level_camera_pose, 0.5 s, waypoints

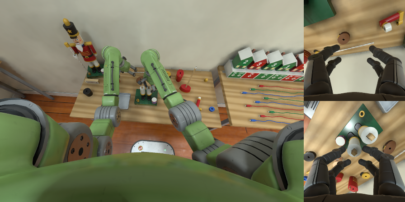R -5 651 411, 1 100 0, -65 1 76, 39, tips 19 -28 146, 18 27 147, -18 18 144, -18 -17 143. L -166 646 542, 15 92 36, -93 0 37, 72, tips 19 44 146, 18 -44 147, -18 -43 147, -18 44 147. Base. Camera 797, 0 90 43, 100 0 0
R499663353501600500435501576039t500500500i500500500m500500500r500500500 L459662386515592536407500537072t500500500i500500500m500500500r500500500 B500500500

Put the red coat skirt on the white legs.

R500644352503600502427501569066t500485500i500515500m500524503r500475503 Li500499500
